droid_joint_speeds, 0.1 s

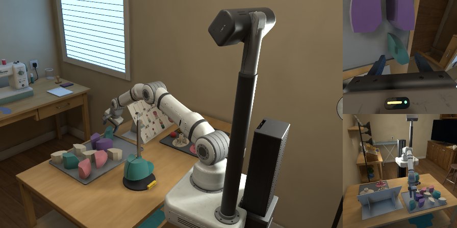R joints 19 69 54 4 27 -115, 846 -264 112, 48 -13 -87, 88 7 47, 73. Torso joints 599. Base. Camera -305 964 977, 46 -78 -42, -86 -52 4

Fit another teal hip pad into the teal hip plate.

[0.00, 0.30, -0.42, -0.02, 0.12, 0.02, 0.34, 0.000, 0.000, 0.000, 0.00]
